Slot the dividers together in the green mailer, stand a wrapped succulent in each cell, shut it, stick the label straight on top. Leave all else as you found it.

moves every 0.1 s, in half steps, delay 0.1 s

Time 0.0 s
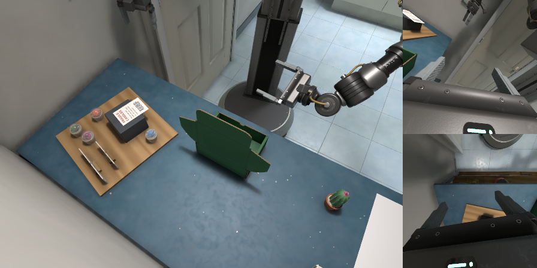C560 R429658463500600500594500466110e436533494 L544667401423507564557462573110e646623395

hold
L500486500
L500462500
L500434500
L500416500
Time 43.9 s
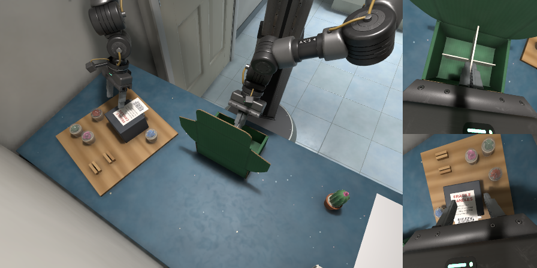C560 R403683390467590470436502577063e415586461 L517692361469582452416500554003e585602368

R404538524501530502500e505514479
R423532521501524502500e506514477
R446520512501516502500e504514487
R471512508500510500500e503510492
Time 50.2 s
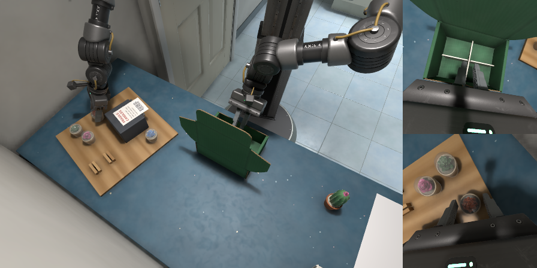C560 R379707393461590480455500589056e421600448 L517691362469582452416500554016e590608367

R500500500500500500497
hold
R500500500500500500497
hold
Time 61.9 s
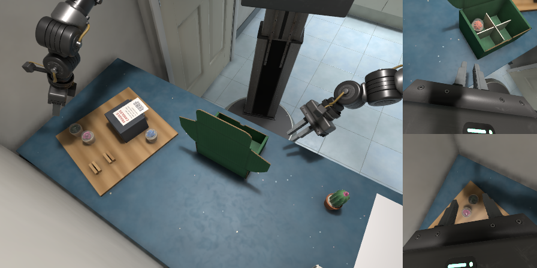C560 R365671375449585493487500599057e426593432 L562694353436574479470500595016e660610356

R500544500e500544500 L500544500e500544500
R500542500e500544500 L500542500e500542500
R500534500e500538500 L501534502e502536499
R501520502e501526502 L500520500e502522499
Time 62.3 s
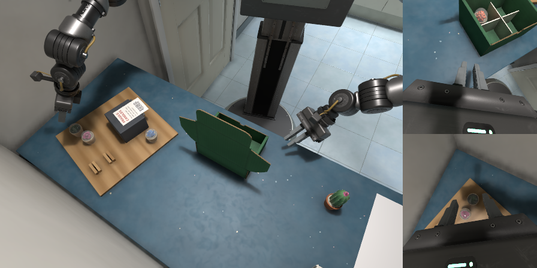C560 R365680375449586493487500599057e426602432 L562703353436574480470500595016e661619356

hold
hold
L501500502
hold
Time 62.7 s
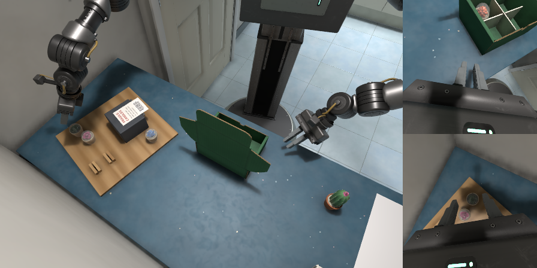C560 R365682376449586493487500599057e426603432 L562704353436574479470500595016e661620356

hold
R500524500500500500506 L498480492
R500544500 L498454483500502500500
R499548503 L498426474
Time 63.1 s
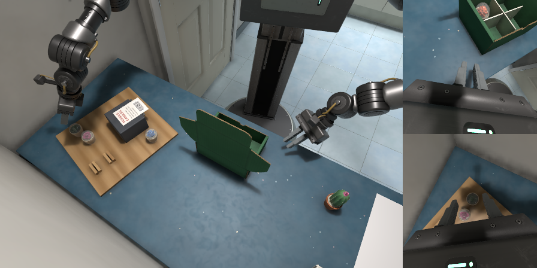C560 R366685376449586493487500599062e426606432 L562701352436574480470500595016e661616356

R498540501499502498500 L496408471
R501522502 L495402469e501414502
R502508499500500500500 L497408468e497422504
L498428474
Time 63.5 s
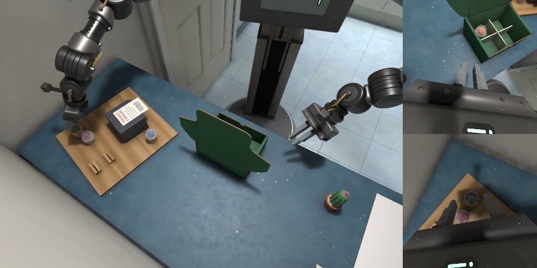C560 R365692376449586494488500599063e427609431 L561683346436574480470500596016e662600356

L499454485
L499480494
hold
hold
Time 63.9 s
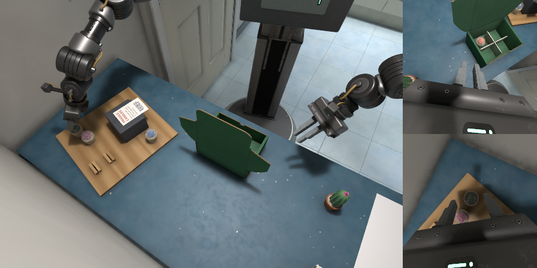C560 R365692376449586494488500599063e427609430 L561675343436574480470500596016e663596357

L500500500
hold
R498508501
R496524500
R493540499
